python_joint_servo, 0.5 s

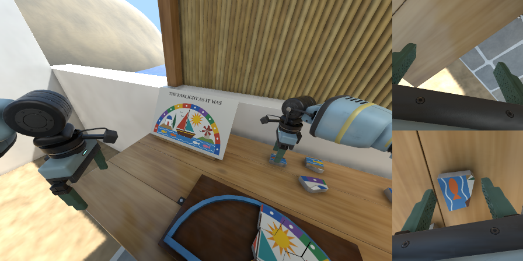R joints 130 35 -101 63 -82 87 -42, 653 -301 43, 0 0 -100, 94 -35 0, 65. L joints 148 64 -104 122 104 -92 -20, 426 298 111, 0 0 -100, -97 -22 0, 110. Torso joints 323. Base. Camera 229 6 423, 83 6 -55, 7 -100 0
right.servo_j([2.261, 0.602, -1.758, 1.095, -1.429, 1.512, -0.732])
right.gripper.move(0.065)
left.servo_j([2.585, 1.123, -1.817, 2.137, 1.815, -1.602, -0.351])
left.gripper.move(0.110)
torso.move(0.323)
base.move(0.000, 0.000, 0.000)

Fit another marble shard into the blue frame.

right.servo_j([2.230, 0.601, -1.762, 1.093, -1.441, 1.483, -0.742])
